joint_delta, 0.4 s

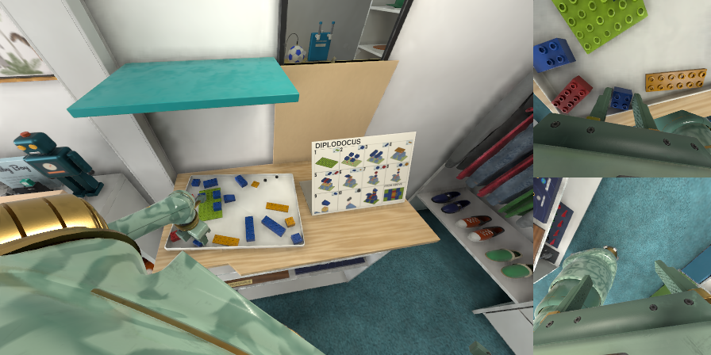R joints -15 -2 19 118 141 123 119, 246 -329 -4, 0 0 -100, 0 -100 0, 110. L joints -30 46 5 122 70 -98 52, 224 390 28, 1 0 -100, 4 -100 0, 37. Torso joints 410. Base. Head 31 47. Camera 111 41 647, 58 35 -73, 51 -86 0

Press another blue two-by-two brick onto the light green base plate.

L501500500499500500499463 B500500500 E499500
